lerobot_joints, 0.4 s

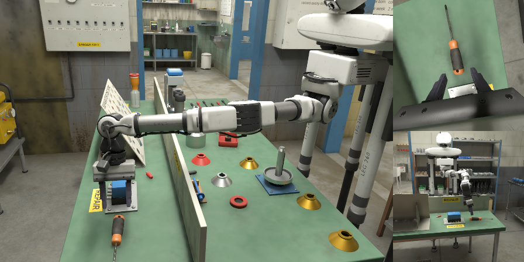R joints -24 96 105 45 88 87 -103, 937 74 78, 3 23 -97, 99 -14 -1, 56. Torso joints 679. Base. Camera 952 825 608, -29 -88 -38, -95 30 3
{"j1.pos": -23.7, "j2.pos": 95.8, "j3.pos": 105.1, "j4.pos": 45.4, "j5.pos": 88.4, "j6.pos": 86.9, "j7.pos": -103.1, "grip.pos": 51, "t1.pos": 679.0, "forward.pos": 0.0, "left.pos": 0.0, "turn_left.pos": 0.0}

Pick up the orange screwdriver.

{"j1.pos": -24.8, "j2.pos": 91.8, "j3.pos": 106.9, "j4.pos": 44.8, "j5.pos": 90.4, "j6.pos": 82.2, "j7.pos": -101.9, "grip.pos": 42, "t1.pos": 679.1, "forward.pos": -0.1, "left.pos": 0.0, "turn_left.pos": 0.0}
